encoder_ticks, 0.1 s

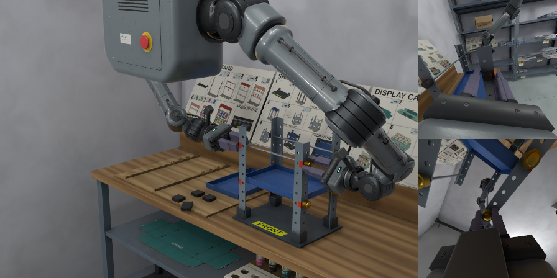R joints 7 59 -41 85 -58 62 135, 311 -233 247, -2 100 0, -73 -2 -68, 24. L joints 54 49 -124 101 30 39 -152, 304 45 247, 2 -100 0, -95 -2 -33, 34. Torso joints 680. Base. Camera -824 -1171 754, 61 74 -28, 77 -64 -1
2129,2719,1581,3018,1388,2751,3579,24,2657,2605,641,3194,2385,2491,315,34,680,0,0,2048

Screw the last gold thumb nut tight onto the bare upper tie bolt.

2129,2718,1582,3018,1388,2751,3580,37,2658,2605,640,3193,2385,2492,314,34,680,0,0,2048
